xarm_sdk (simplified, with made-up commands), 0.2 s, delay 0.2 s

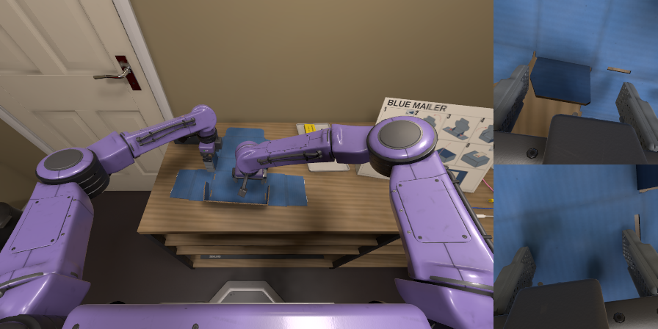R 527 -13 18, 26 -2 -96, -7 -100 0, 93. L 603 134 55, 4 0 -100, -100 7 -4, 94. Base. Head 0 52. Camera 123 -2 628, 62 0 -79, 0 -100 0
right.set_servo_cartesian([526.6, -12.6, 17.9, -180.0, -15.3, -4.0])
right.set_gripper_position(841)
left.set_servo_cartesian([602.6, 134.1, 55.0, -177.9, 0.1, -94.3])
left.set_gripper_position(848)
base.move(0.0, 0.0, 0.0)
head.move(-0.1, 52.0)

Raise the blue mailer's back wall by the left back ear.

right.set_servo_cartesian([526.5, -12.5, 8.0, -179.9, -15.0, -3.9])
right.set_gripper_position(843)
left.set_servo_cartesian([564.7, 136.5, 87.3, -185.1, 0.1, -94.2])
base.move(0.1, 0.0, 0.0)
